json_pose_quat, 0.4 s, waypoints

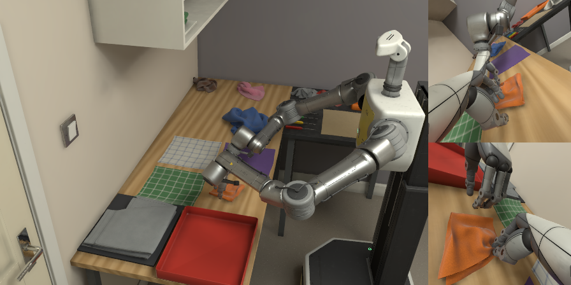R 698 38 17, 1 1 -100, 86 51 1, 0, tips 17 43 134, 25 54 136, 6 49 134, -11 51 132. L 681 167 58, 0 -14 -99, -4 99 -14, 33, tips 15 -26 134, 25 -75 135, 7 -75 135, -11 -75 131. Base. Camera 493 1594 1195, 13 -84 -53, -99 -15 0
{"right": {"position": [0.698, 0.038, 0.017], "rotation": [0.001, 0.492, 0.870, 0.005], "gripper": 0.000, "thumb": [0.017, 0.043, 0.134], "index": [0.025, 0.054, 0.136], "middle": [0.006, 0.049, 0.134], "ring": [-0.011, 0.051, 0.132]}, "left": {"position": [0.681, 0.167, 0.058], "rotation": [0.001, -0.018, 0.997, -0.069], "gripper": 0.033, "thumb": [0.015, -0.026, 0.134], "index": [0.025, -0.075, 0.135], "middle": [0.007, -0.075, 0.135], "ring": [-0.011, -0.075, 0.131]}, "base": [0.000, 0.000, 0.000]}

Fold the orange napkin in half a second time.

{"right": {"position": [0.698, 0.038, 0.021], "rotation": [0.002, 0.492, 0.871, 0.004], "gripper": 0.001, "thumb": [0.020, 0.070, 0.122], "index": [0.021, 0.037, 0.128], "middle": [0.006, 0.044, 0.131]}, "left": {"position": [0.681, 0.166, 0.058], "rotation": [0.002, -0.015, 0.998, -0.068], "gripper": 0.032, "ring": [-0.011, -0.076, 0.131]}, "base": [0.000, -0.001, 0.000]}
